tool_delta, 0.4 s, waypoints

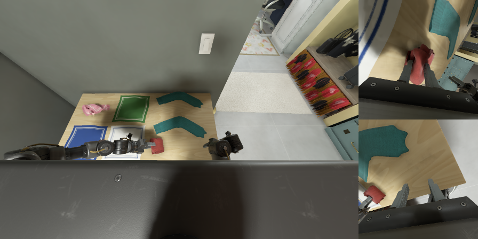R 188 749 195, -32 94 13, 87 35 -34, 50. L -184 794 224, 66 72 24, 68 -70 24, 30. Base. Head 0 62. Camera 1612, 0 88 47, 100 0 0

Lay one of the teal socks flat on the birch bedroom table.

R500500500 L499493487532500500499 B500500500
